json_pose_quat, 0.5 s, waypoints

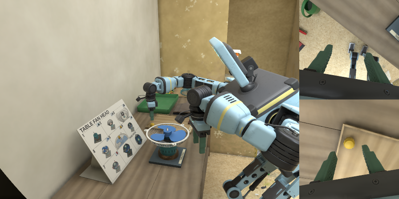R 593 -376 82, 0 0 -100, 1 -100 0, 52. L 465 251 222, -1 0 -100, 0 -100 0, 66. Base. Camera 710 975 692, -8 -94 -33, -99 10 -6
{"right": {"position": [0.593, -0.376, 0.082], "rotation": [0.002, -1.000, -0.006, 0.000], "gripper": 0.052}, "left": {"position": [0.465, 0.251, 0.222], "rotation": [0.001, -1.000, 0.000, 0.004], "gripper": 0.066}, "base": [0.000, 0.000, 0.000]}

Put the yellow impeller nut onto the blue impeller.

{"right": {"position": [0.592, -0.376, 0.029], "gripper": 0.044}}
